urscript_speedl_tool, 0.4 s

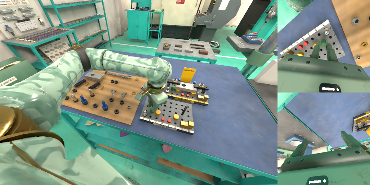R 496 263 130, 26 87 41, -84 -1 54, 110. L 67 400 297, 0 100 0, -46 0 89, 24. Base. Camera 1322, 0 71 70, 100 0 0

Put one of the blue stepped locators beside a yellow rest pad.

speedl(in_tool([0.000, 0.000, 0.000, 0.00, 0.00, 0.00]), a=5) # right
rq_move(0) # right
speedl(in_tool([0.133, 0.088, -0.105, 0.00, 0.00, 0.00]), a=5) # left
rq_move(200) # left
set_base([0.000, 0.000, 0.000])
